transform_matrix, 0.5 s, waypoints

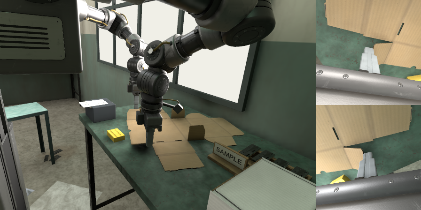R 335 -71 46, 2 6 -100, -22 -97 -6, 0. L 414 272 47, -1 -5 -100, -22 -97 6, 0. Base. Camera 95 -570 372, 44 84 -33, 89 -45 6
right matrix: 0.974 -0.224 0.020 0.335 -0.224 -0.973 0.059 -0.071 0.007 -0.062 -0.998 0.046; gripper: 0.000
left matrix: 0.975 -0.221 -0.014 0.414 -0.221 -0.974 -0.054 0.272 -0.001 0.056 -0.998 0.047; gripper: 0.000
base: 0.000 0.000 0.000

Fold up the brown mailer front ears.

right matrix: 0.974 -0.226 0.014 0.329 -0.226 -0.973 0.051 -0.095 0.003 -0.053 -0.999 0.030
left matrix: 0.974 -0.227 -0.015 0.420 -0.227 -0.973 -0.050 0.295 -0.003 0.052 -0.999 0.029
